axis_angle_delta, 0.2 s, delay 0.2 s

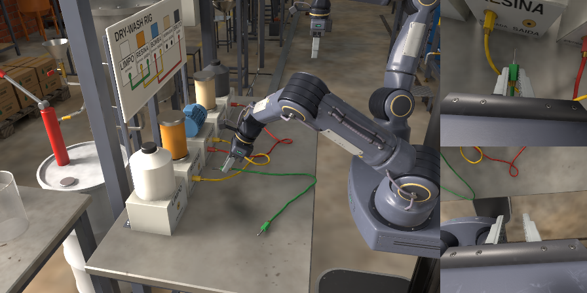R 319 -311 1215, 2 0 -100, 0 -100 0, 32. L 582 0 909, 47 6 -88, 12 -99 0, 16. Base. Camera 329 1026 1623, 22 -83 -51, -97 -23 -5

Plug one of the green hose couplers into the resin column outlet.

right position: 0.0 0.0 0.0
left position: 3.0 -1.0 -0.7; rotation: -0.05 0.00 -1.00 7.8; gripper: 0.0
